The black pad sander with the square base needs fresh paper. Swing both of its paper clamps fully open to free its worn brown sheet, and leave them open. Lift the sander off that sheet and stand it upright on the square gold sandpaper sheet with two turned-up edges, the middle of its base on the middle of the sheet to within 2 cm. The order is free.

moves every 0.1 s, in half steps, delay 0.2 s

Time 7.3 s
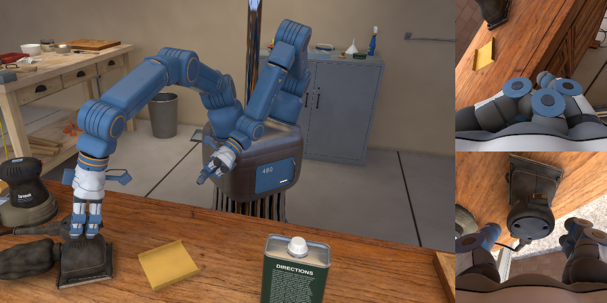C526 R421615404470594485544500410085t500446617i515555619m485555619e466552483 L484635477436556448467541585000t500520619i515511551m485512550e551539531

hold
hold
Rt500503500i500498500m500498500
Rt500505500i500496500m500496500
Rt500506500
Rt500505500i500496500m500496500
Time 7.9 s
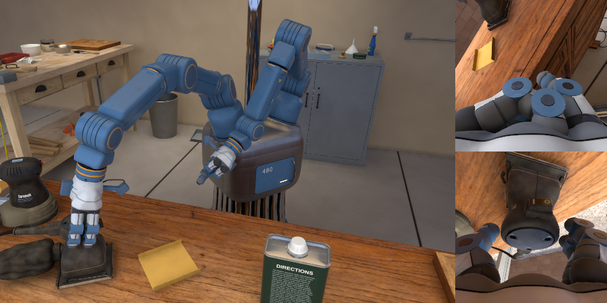C526 R419619403470594485544500410088t500444616i515555618m485555618e466555481 L484635476436556448467541585000t500520619i515511551m485512550e551539531

Rt500505500i500496500m500496500
Rt500501500i500496500m500496500
R500500500i500495500m500495500
Rt500499500
Ri500495500m500495500
Ri500495500m500495500
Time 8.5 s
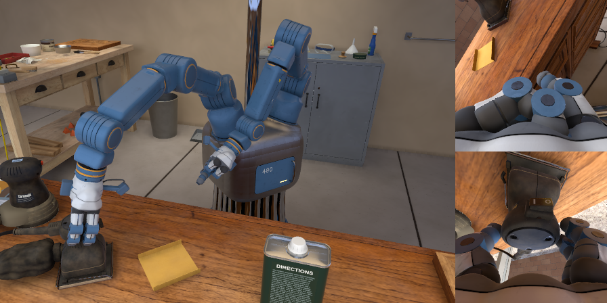C526 R419620403470594485544500410076t500449616i515548618m485548618e466555481 L484635477436556448467541585000t500520619i515511551m485512550e551539531

Ri500495500m500495500
Ri500495500m500495500
Rt500505501i500498500m500498500
Rt500514500i500492499m500492499
Rt500522497i500485497m500485497
Rt500523495i500483496m500483496
Rt500523495i500481496m500481496
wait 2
R500482500m501481496
R503464503
R516446516499502503500
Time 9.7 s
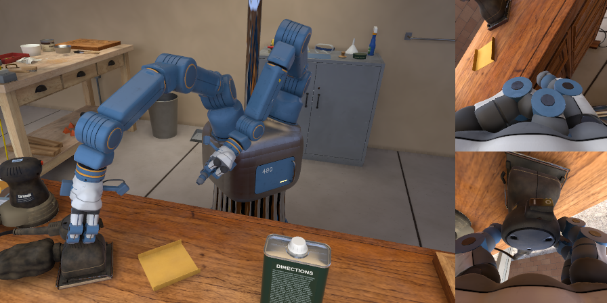C526 R419620403470594485544500410069t500452616i516544617m484543617e465555482 L484635477436556448467541585000t500520619i515511551m485512550e551539531

R534440533499506503500 L501498504
R552446551499508503500i497481496 L498502501
R568468562499510503500 L492506494
R574482569499512504500 L486510490
R576488573499512504500 L484512488
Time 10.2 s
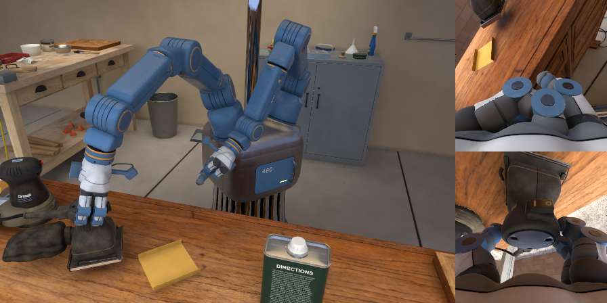C526 R425611409468594486540500408069t500452616i516544618m484543618e470543487 L484635476436556448467541585000t500520619i515511551m485512550e551539531

R575488571499514504500 L484512488
R575490571499514504500 L483514486
R577490570499514504500 L483512486
R577490570499514504500 L484512488
R572494569501512504500 L486510490
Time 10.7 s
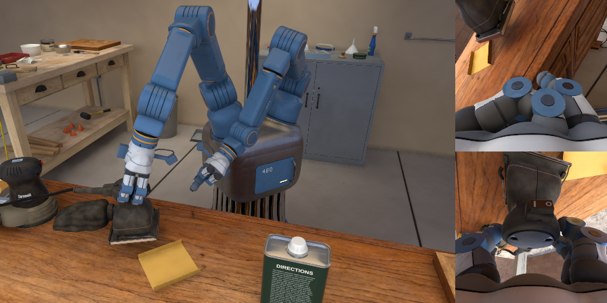C526 R444610428464593489528500404069t500452616i516544617m484543618e479525502 L479639472436556448467541585000t500520619i515511551m485512550e548544528

R567502567501512504500 L489508491
R554520552499510503500 L489506493
R538534534501508502500 L492506496
R518536517i495481496m501481496
R508530506501502502500 L500500500
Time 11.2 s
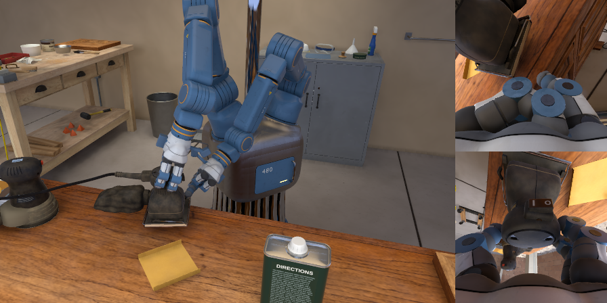C526 R463614446461592492517499402069t500452616i518543617m485543618e483518511 L475642469436556448467541585000t500520619i515511551m485512550e545549526

R503512503
R503500503
hold
hold
hold
